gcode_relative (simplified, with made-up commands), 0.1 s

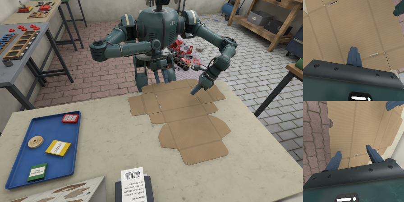R 399 -74 57, 57 10 -82, 75 35 56, 76. L 527 71 51, -8 -46 -89, -85 50 -18, 0. Base. Camera 1047 -304 618, -66 17 -73, 24 97 1

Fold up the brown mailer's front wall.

T1 G91 G1 X-10.9 Y10.2 Z-1.5 A3.5 B-1.1 C-4.8 S75.9
T2 G91 G1 X-3.3 Y-11.9 Z-1.2 A-3.3 B2.5 C4.5 S0.4
